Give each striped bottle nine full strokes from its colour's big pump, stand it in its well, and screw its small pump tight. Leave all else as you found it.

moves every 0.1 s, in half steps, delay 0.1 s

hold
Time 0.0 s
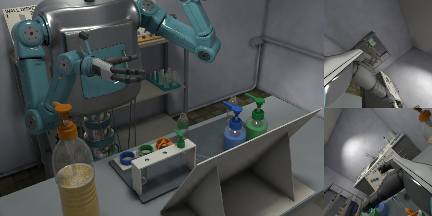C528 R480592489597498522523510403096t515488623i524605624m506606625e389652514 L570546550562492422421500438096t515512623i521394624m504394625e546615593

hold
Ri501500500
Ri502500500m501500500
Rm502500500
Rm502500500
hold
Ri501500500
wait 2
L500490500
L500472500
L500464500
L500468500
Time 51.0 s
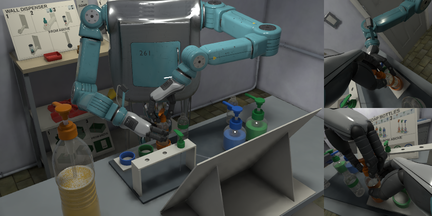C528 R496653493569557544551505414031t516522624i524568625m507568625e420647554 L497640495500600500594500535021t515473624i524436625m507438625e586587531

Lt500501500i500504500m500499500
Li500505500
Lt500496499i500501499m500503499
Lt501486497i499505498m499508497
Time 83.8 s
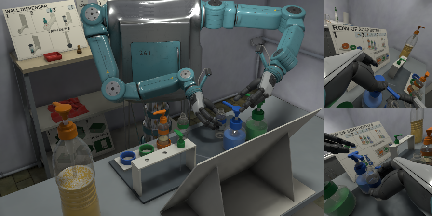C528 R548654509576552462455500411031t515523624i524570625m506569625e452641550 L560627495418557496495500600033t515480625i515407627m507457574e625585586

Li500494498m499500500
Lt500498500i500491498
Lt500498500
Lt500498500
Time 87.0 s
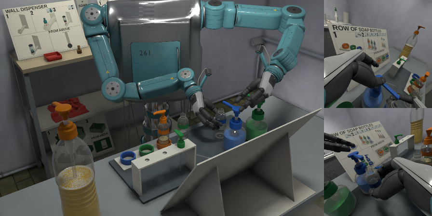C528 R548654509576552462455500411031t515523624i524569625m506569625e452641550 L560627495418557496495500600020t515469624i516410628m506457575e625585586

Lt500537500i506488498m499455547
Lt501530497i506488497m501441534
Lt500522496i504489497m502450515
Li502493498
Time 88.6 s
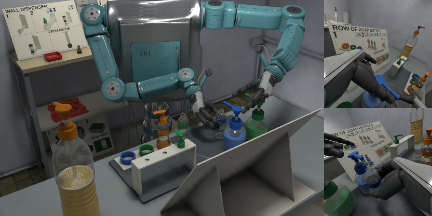C528 R548654509576552462455500411031t515523624i524569625m506569625e452641550 L560627495418557496495500600072t515512623i515394623m507456575e625585586

Li500505502
Li500504501
Lt500494500i500506500
Lt500493500
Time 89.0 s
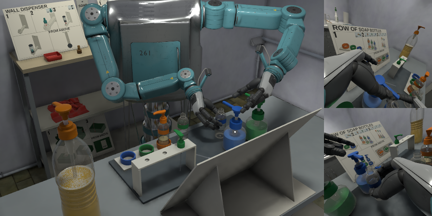C528 R548654509576552462455500411031t515523624i524569625m506569625e452641550 L560627495418557496495500600059t515502624i515400625m507456575e625585586

Lt500493500i500505500
Lt500493500i500505500
Lt500493500i500506500
Lt500494500
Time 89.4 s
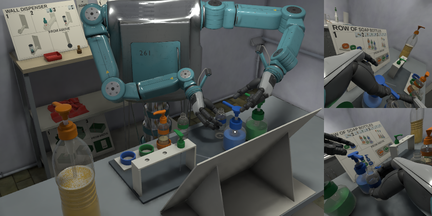C528 R548654509576552462455500411031t515523624i524569625m506569625e452641550 L560627495418557496495500600047t515494624i516408625m507456575e625585586

Lt500495500i500505500
Lt500495500i500506500
hold
Lt500497500i500505500
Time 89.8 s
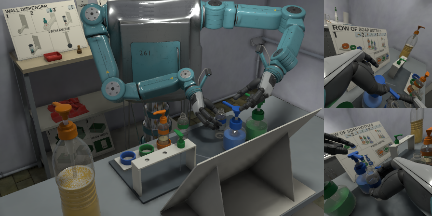C528 R548654509576552462455500411031t515523624i524569625m506569625e452641550 L560627495418557496495500600037t515488624i516415625m507456575e625585586

Lt500497500i499505500
Lt500497500i499505500
Lt500497500i500505500
Lt500497500i500505500
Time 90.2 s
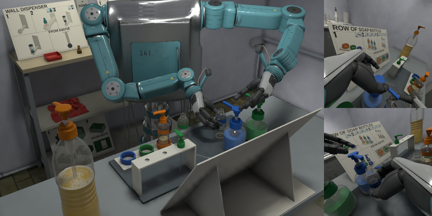C528 R548654509576552462455500411031t515523624i524569625m506569625e452641550 L560627495418557496495500600031t515484624i515420625m507456575e625585586

Lt500497500i500505500
Lt500496500i500505500
Li500505500
Lt500496500i500505500
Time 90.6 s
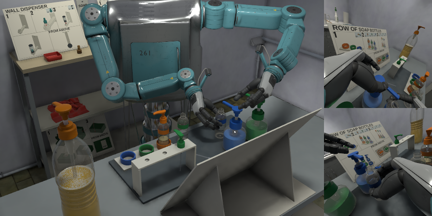C528 R548654509576552462455500411031t515523624i524569625m506569625e452641550 L560627495418557496495500600024t515481624i515426625m507457575e625585586

Lt500497500i500505500
Lt500496500i500505500
Ri498487497 Li500505500
Lt500496500i500505500
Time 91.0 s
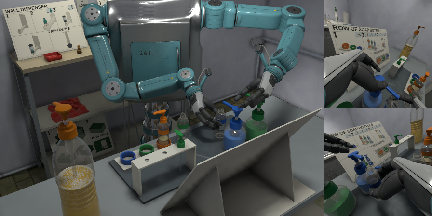C528 R548654509576552462455500411031t515523624i524569625m506569625e452641550 L560627495418557496495500600017t515477624i515432625m507457575e625585586

Lt500496500i500505500
Lt500496500i500505500
Lt500496500i501505500
Lt500496500i501506500
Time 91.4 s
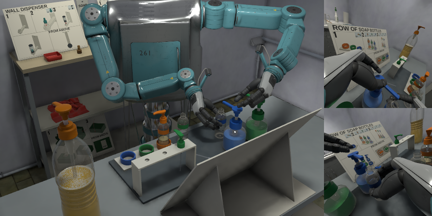C528 R548654509576552462455500411031t514523624i523569625m506569625e452641550 L560627495418557496495500600010t515473624i515438626m507457575e625585586

Lt500496500i501506500
Lt500496500i500505500
Lt500496500i501506500
Lt500496500i501506500
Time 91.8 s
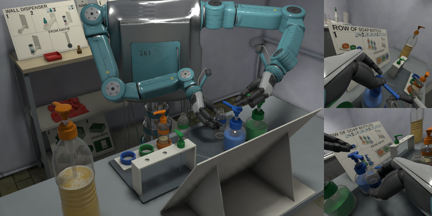C528 R548654509576552462455500411031t514523624i523569625m506569625e452641550 L560627495418557496495500600003t515468624i516444626m507457575e625585586

Lt500496500
Lt500496500i500503499
Lt500496500
Lt500495500
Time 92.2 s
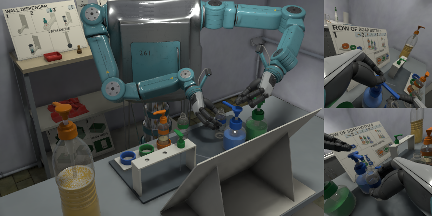C528 R548654509576552462455500411031t514523624i523569625m506569625e452641550 L560627495418557496495500600000t516464624i517451625m507457575e625585586

Lt500495500
Lt500494500
Lt500497499i500499500
Lm500500499
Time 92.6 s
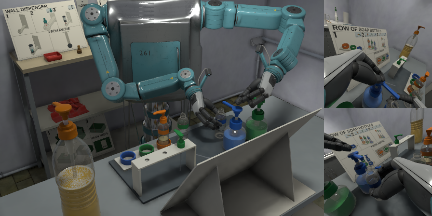C528 R548654509576552462455500411031t514523624i523569625m506569625e452641550 L560627495418557496495500600000t515462625i517450625m507457575e625585586

Lt500498499i500499500
Lt500496499i500500501
Li500501500
Lt500494498i500502499m500500499
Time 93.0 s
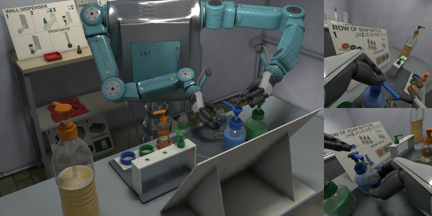C528 R548654509576552462455500411031t514523624i523569625m506569625e452641550 L560627495418557496495500600000t515462625i517450625m507457574e625585586

Li500504499m500500497
R503502496499500503500 L500504500
R505502493500500504500e510488488 L500508500m500500497
R508502494503500505500e512484483 L500512500t501496499m500500497
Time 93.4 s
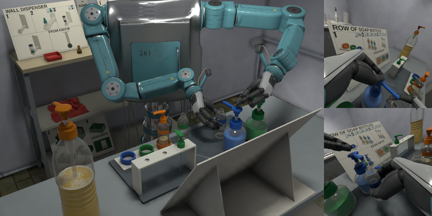C528 R548654509575553461455499411031t514523624i523569625m506569625e452640549 L560627495418557496495500600000t515460624i517449625m507456571e625585586

R506502495502500504500e508486485 L500514500
Re504490489 L499520498
L501532497
L499544498t500486495i503514495
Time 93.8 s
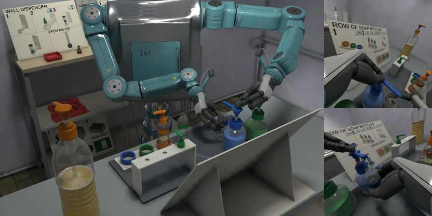C528 R549654508574555462455499411031t514523624i523569625m506569625e453638547 L560630494418557496495501600000t518461624i517449625m507456569e625587585

R501502497 L499550498t501475489i505524488m500500499
L500548500t500470485i505529484m500500497
L500542500t496479492i501519491
L501538502t498477490i503520490
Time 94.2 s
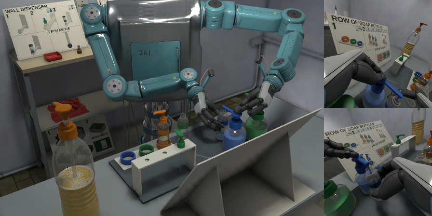C528 R549655508574555462455499411031t514523624i523569625m506569625e453638547 L560635494417556495495502600000t520460624i518452625m507456567e625589584

L502538504t497481492i502516492m500499499
Lt497482493i502514494
Lt498475489i503521489
Lt499469485i504526485m500500499
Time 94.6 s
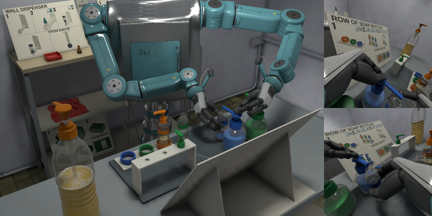C528 R549655508574555462455499411031t514523624i523569625m506569625e453638547 L560635493417555495495502600000t520461625i518453624m507456565e625589583

Lt497483494i502512495
Lm500500501
R504502494
R505502493 Lt497484494i502509496
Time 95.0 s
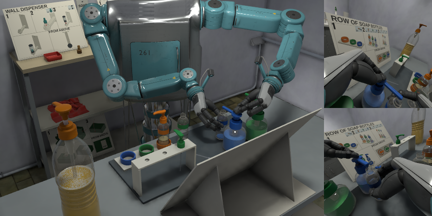C528 R549655508574555462455499411031t514523624i523569625m506569625e454638547 L560635493417555494495502600000t520462625i517454624m507456565e625589583

Lm500500501
hold
Lt497470486i503524486
Lt498469485i503526485m500500499
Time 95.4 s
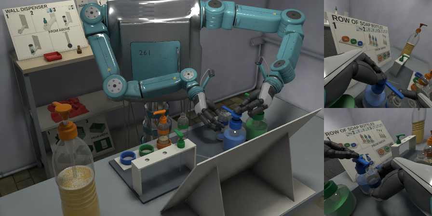C528 R549655508574555462455499411031t514523624i523569625m506569625e454638547 L560636494417555494494502600000t522462625i520453625m507456566e625589584

Lm500500497
Lt498470485
hold
hold
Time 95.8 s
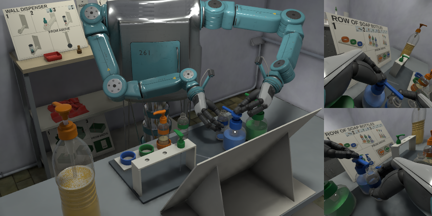C528 R549655508574555462455499411031t514523624i523569625m506569625e454638547 L560635493417555494495502600000t521461625i518454624m507456564e625589583

Lm500499499
hold
hold
R500502496 L502514508
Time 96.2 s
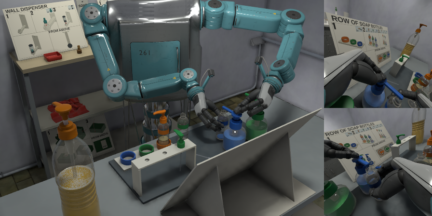C528 R549655508574555462455499411031t514523624i523569625m506569625e454638547 L560635493417555494495502600000t521461625i518453624m507455563e625589583

L502488508
L501466506
R500500500 L502462508
L501496506t500471486
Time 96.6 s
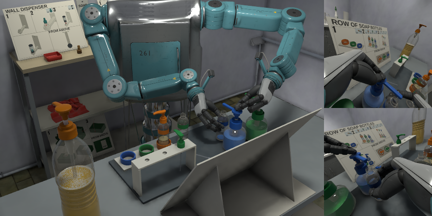C528 R549655507574555462455499411031t514523624i523569625m506569625e453638546 L560630494418557495495501600000t519460624i517452625m507455563e625586586

L499530498
L500548496
L501552497
L499544498i505525486
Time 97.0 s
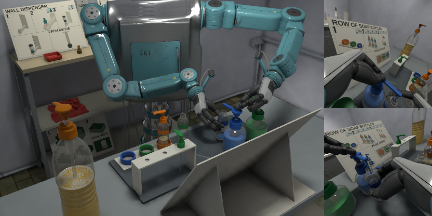C528 R549654508574555462455499411031t514523624i523569625m506569625e453638546 L560634494418556495495501600000t519461625i518453624m507455563e625588584

Lt499472488i504522488
R499502498 L500504500t498476491i503517492
L499480503t497479491i502514493m500501501
L499464503t496486495i501507497m500501502
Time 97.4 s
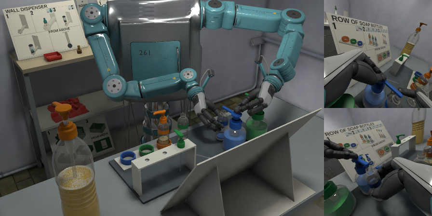C528 R549655508574555462455499411031t514523624i523569625m506569625e453638546 L560634494418556495495501600000t520462625i518454624m507455563e625587585

L499468503t496488496i501506498m500501504
L500500500t499471487i504525487
L499532498t501470485i505528484m499500500e498500487
L499546498t498487495i501511495m500500499e497506484
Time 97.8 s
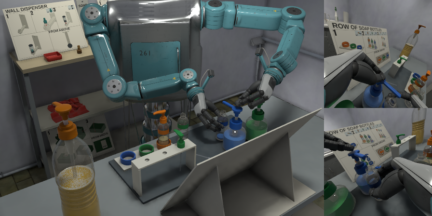C528 R549655507574555462455499411031t514523624i523569625m506569625e453638546 L560630495418557496495500600000t519460625i518452625m507456566e625586585

L501552497t497487495i501510496m500500499
L502546499t500470485i505526485
L501530502m500500499
L502506504t498477491i503516492
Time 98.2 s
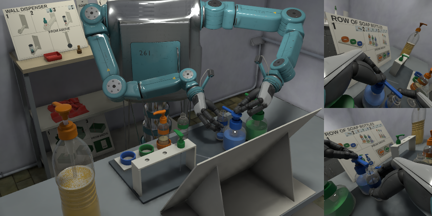C528 R549655508574555462455499411031t514523624i523569625m506569625e453638546 L560635494417556495495501600000t520462625i518454624m506456565e625588583

L500480504t498474489i503519490
L500464504t500469485i505525485
L500468504t500469485m500499499
L501500502
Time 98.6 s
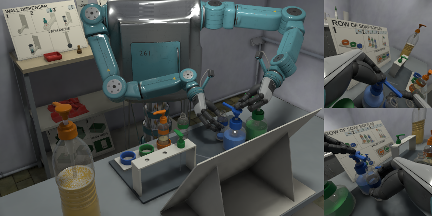C528 R549655508574555462455499411031t514523624i523569625m506569625e453638546 L560630495418557496495500600000t519460624i517452625m506456564e625585586

L499530498m500499499
L498546496t500471486m500500499
L499552498
L499544498i505525486
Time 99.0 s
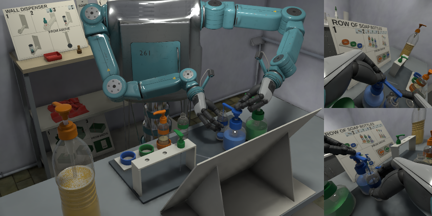C528 R549655508574555462455499411031t514523624i523569625m506569625e453638546 L560634494418556495495501600000t520461625i517453624m506455563e625587584

Li505525486
L499504503
L499480503
L499466503t498477491i503517492
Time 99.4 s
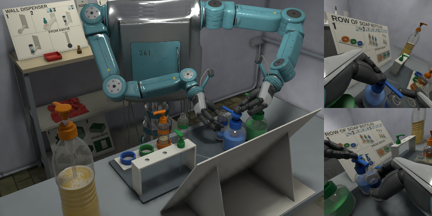C528 R549655508574555462455499411031t514523624i523569625m506569625e453638546 L560634494418556495495501600000t520462625i518454624m506455563e625587585

L499468503t498479492i503515493m500500501
L500500500t497488496i501507497m500501502
L499530498t497491497i501506498m500501504
L499546498t498482493i503514494
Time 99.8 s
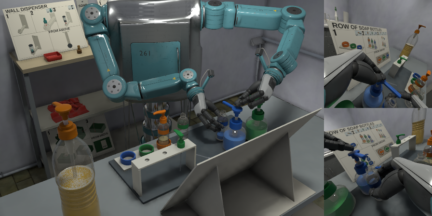C528 R549655507574555462455499411031t514523624i523569625m506569625e453638546 L560630494418557496495500600000t519461625i517452625m506456564e625586585

L499552498t499474488i504522488m500500501
L499544498t498483494i502512495
L500534500t498480492i503515493
Lt499468485i505524486m500500499
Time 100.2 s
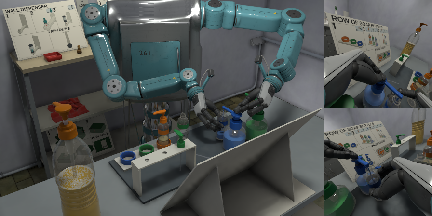C528 R549655508574555462455499411031t514523624i523569625m506569625e453638546 L560635494417556495495501600000t520462625i518454624m506456566e625588584

Lt497484494i502508496
Lt497483494i502509496m500500501
Lt498468484i504524486m500500501
Lt497468485m500500499
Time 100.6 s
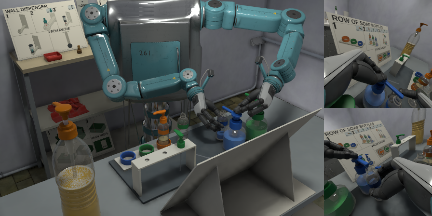C528 R549655508574555462455499411031t514523624i523569625m506569625e453638546 L561636494417556495495501600000t523462625i520453624m506456566e625588584

Lm500499498
Lt497473488i503522488m500499497
R501502497 Lt496482493i501512494m500500499
Lt496483494i501510496m500501501
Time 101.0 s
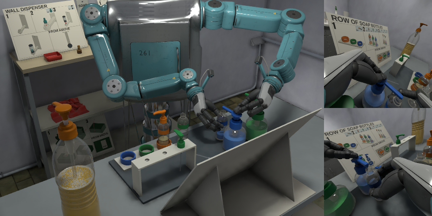C528 R549655508574555462455499411031t514523624i523569625m506569625e453638546 L560636493417556495495502600000t521462625i518454624m506455564e625588583

Lt496479492i502514493m500501502
Lt498468485i504525486m500500501
Rt503523494i499486496m500488496 Lt497478492i502515493
L503514505t497481493i502512495
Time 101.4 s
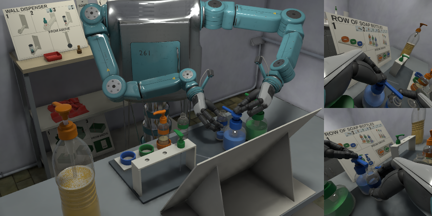C528 R549655508574555462455499411031t514523624i523569625m506569625e453638546 L560635493417556495495502600000t521462625i518455624m506456565e625588583

R502500499 L502490508t496486495i501506497m500500501
L501470506t495489496i500504498m500500502
R503500501 L501462506i501505498m500500503
L502482504t500469485i506527485m500500501
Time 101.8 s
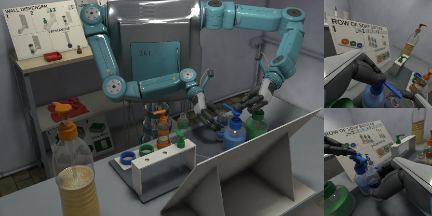C528 R549655508574555462455499411031t515522624i524569625m506569625e453638546 L560630494418557495495501600000t519461625i517451625m506456566e625586586

L502518499i506528485m500500498
L499542498e497504486
L499552498m500500497
L499548498t498481492i503515493
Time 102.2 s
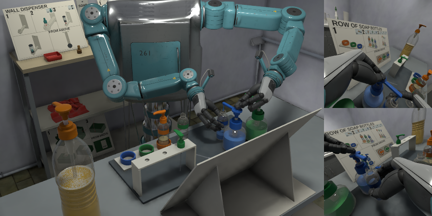C528 R549655508574555462455499411031t515522624i524569625m506569625e453638547 L560633494418556495495501600000t520461625i517453624m506456565e625587584

L500538500t496488496i501508497m500500501
L501516502i501506497m500499500
L500492504t497484494i502509496m500500501
L499470503t497484495i502508497m500500501
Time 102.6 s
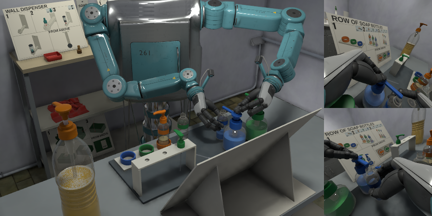C528 R549655508574555462455499411031t515522624i524569625m506569625e453638547 L560635494417556495495501600000t520463625i518454624m506455565e625587584

L499462503t496484494i501509496m500501502
L497480504t495483494i500510496
L500516500t497486495i500509496
L501542497t500473488i505524488
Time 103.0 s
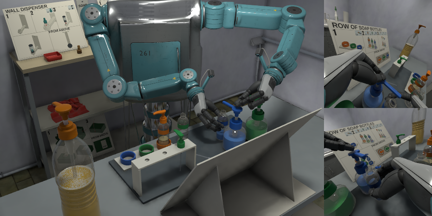C528 R549655508574555462455499411031t515522624i524569625m506569625e453638547 L560630495418557496495500600000t519461625i518451625m506456567e625586585

L501550497t497485495i501512495
L499548498
L500538500t495486495i500508497
L498514501t493486495m500500501
